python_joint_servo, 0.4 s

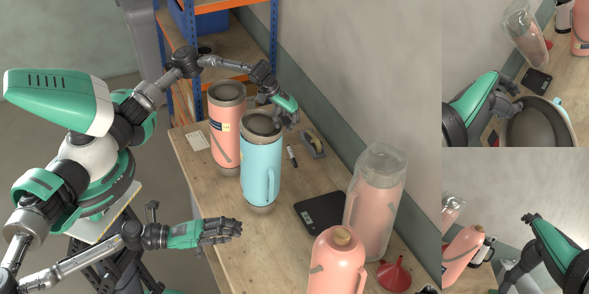R joints 109 71 -102 130 15 -36 85, 519 -128 1378, 71 29 -64, 59 24 77, 96, tips 15 -36 106, 21 130 107, 4 130 108, -13 131 105, -30 123 86. L joints 140 77 -123 98 84 -79 35, 471 433 1314, -11 -3 -99, -95 -28 11, 19, tips 15 -30 124, 24 -64 125, 7 -64 125, -10 -40 66, -21 -39 59. Torso joints 452. Camera 890 -788 2393, -35 65 -67, 90 44 -4
right.servo_j([1.909, 1.239, -1.779, 2.268, 0.256, -0.634, 1.482])
right.gripper.move(0.096)
right.move_thumb(0.015, -0.036, 0.106)
right.move_index(0.021, 0.130, 0.107)
right.move_middle(0.004, 0.130, 0.108)
right.move_ring(-0.013, 0.131, 0.105)
right.move_little(-0.030, 0.123, 0.086)
left.servo_j([2.438, 1.352, -2.150, 1.716, 1.469, -1.377, 0.615])
left.gripper.move(0.019)
left.move_thumb(0.015, -0.030, 0.124)
left.move_index(0.024, -0.064, 0.125)
left.move_middle(0.007, -0.064, 0.125)
left.move_ring(-0.010, -0.040, 0.066)
left.move_little(-0.021, -0.039, 0.059)
torso.move(0.452)

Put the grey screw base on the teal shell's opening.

right.move_ring(-0.012, 0.131, 0.104)
right.move_little(-0.031, 0.125, 0.083)
left.servo_j([2.425, 1.364, -2.153, 1.732, 1.456, -1.363, 0.624])
left.move_thumb(0.015, -0.029, 0.125)
left.move_index(0.024, -0.064, 0.126)
left.move_middle(0.006, -0.064, 0.126)
left.move_ring(-0.010, -0.040, 0.067)
